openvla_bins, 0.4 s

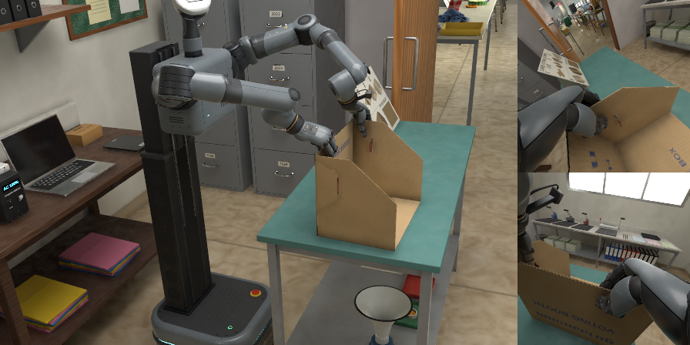R 217 -68 1752, 36 62 70, 86 8 -51, 0, tips 18 38 123, 24 54 125, 6 54 125, -13 54 121. L 365 -132 1924, 16 96 24, -49 29 -83, 4, tips 17 -54 119, 26 -75 125, 6 -74 125, -15 -74 121. Base. Camera 937, -7 -91 -41

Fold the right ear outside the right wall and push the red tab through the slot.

124 98 114 128 128 128 26 128 121 128 129 135 128 128 134 128 127 134 128 125 97 115 128 128 128 40 127 139 130 129 122 128 128 122 128 127 122 128 128 128 128
